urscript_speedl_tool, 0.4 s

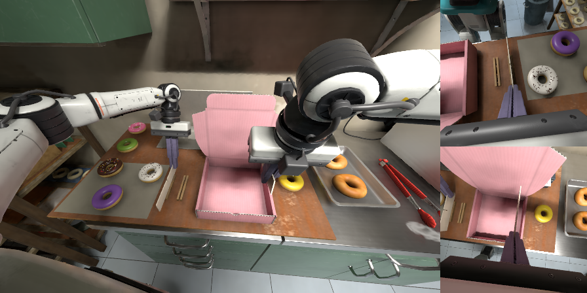R 117 302 220, 1 97 26, 100 0 -7, 2. L -178 429 372, -4 91 -41, -100 0 8, 2. Base. Head 16 42. Camera 482, 0 67 74, 100 0 0

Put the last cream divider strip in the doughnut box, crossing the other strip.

speedl(in_tool([0.000, 0.000, 0.000, 0.00, 0.00, 0.00]), a=5) # right
rq_move(254) # right
speedl(in_tool([0.091, -0.020, -0.096, 0.35, -0.13, -0.35]), a=5) # left
rq_move(254) # left
set_base([0.000, 0.000, 0.000])
set_head([0.00, 0.00])
